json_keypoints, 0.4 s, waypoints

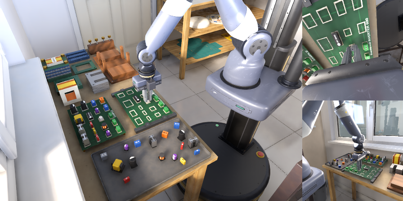R 387 -225 39, 1 -1 -100, -98 20 -1, 10. Base. Camera 832 337 655, -48 -58 -66, -76 65 -2
{"arm": {"points": [385.8, -224.5, 158.7, 401.4, -228.1, 38.8, 371.6, -222.1, 38.6]}, "base": [0.0, 0.0, 0.000]}

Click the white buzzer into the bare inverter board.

{"arm": {"points": [384.1, -224.1, 142.2, 394.5, -226.7, 22.3, 374.9, -222.8, 22.2]}, "base": [0.0, -0.1, 0.000]}
